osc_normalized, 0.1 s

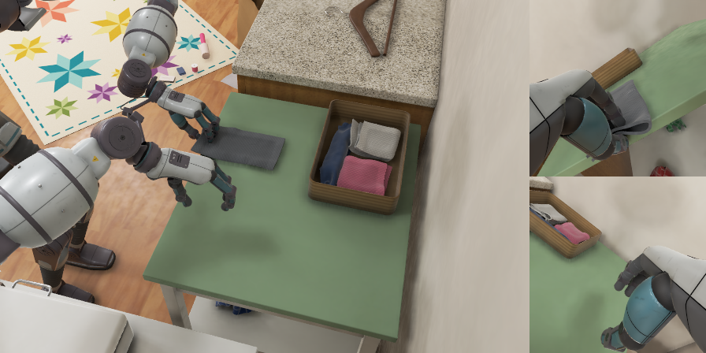R 708 -197 177, 17 3 -98, 98 13 17, 70, tips 21 13 153, 30 103 155, 5 103 155. L 582 136 20, 42 -1 -91, -91 4 -42, 15, tips 22 -40 154, 30 -74 155, 6 -75 155. Camera 1004 -855 1079, -16 63 -76, 97 23 -1

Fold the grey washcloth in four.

[0.000, 0.000, 0.000, 0.000, 0.000, 0.000, -0.18, 0.000, 0.000, 0.000, 0.000, 0.000, 0.000, 0.000, 0.000, 0.000, 0.010, 0.003, 0.004, 0.009, 0.037, -0.002, 0.88, 0.000, -0.005, -0.006, 0.000, 0.010, -0.006, 0.000, -0.008, 0.000]
